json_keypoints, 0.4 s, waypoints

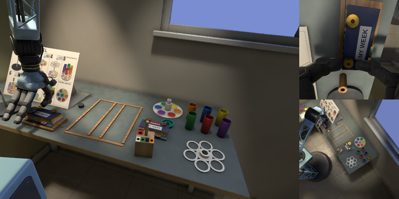R 645 234 854, -7 2 -100, -97 22 8, 24, tips 0 -25 158, 30 123 158, 0 22 160, -30 119 162. Camera 55 -239 1268, 88 -4 -48, 1 -100 9
{"arm": {"points": [653.6, 230.6, 973.4, 666.0, 228.8, 852.1, 623.4, 238.3, 855.5], "thumb": [0.0, -24.6, 158.2], "index": [30.3, 123.3, 158.4], "middle": [0.0, 22.5, 160.3], "ring": [-30.3, 118.7, 162.2]}}

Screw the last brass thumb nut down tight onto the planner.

{"arm": {"points": [651.9, 237.1, 973.3, 662.7, 244.4, 852.0, 625.8, 219.9, 855.4], "thumb": [0.0, -25.3, 157.3], "index": [30.3, 124.9, 157.4], "middle": [0.0, 22.6, 160.2], "ring": [-30.3, 124.3, 156.6]}}
